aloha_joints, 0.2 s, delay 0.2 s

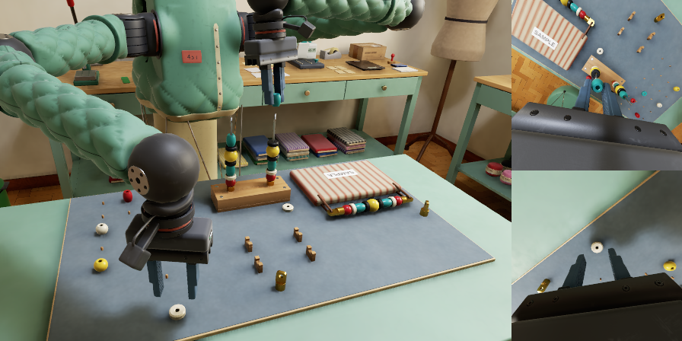R joints 94 37 -99 66 -84 85 -122, 991 -329 68, 0 0 -100, -48 -88 0, 42. L joints 105 26 -88 105 -86 95 -84, 726 -32 259, 17 5 -98, 29 -96 0, 21. Torso joints 566. Camera 1409 -411 500, -79 39 -48, 43 90 4
[1.830, 0.450, -1.544, 1.837, -1.500, 1.657, -1.464, 0.19, 1.649, 0.641, -1.736, 1.155, -1.471, 1.476, -2.136, 0.38, 0.566]

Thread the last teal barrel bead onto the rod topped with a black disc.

[1.813, 0.451, -1.553, 1.846, -1.518, 1.644, -1.458, 0.15, 1.622, 0.640, -1.739, 1.152, -1.482, 1.450, -2.137, 0.38, 0.566]
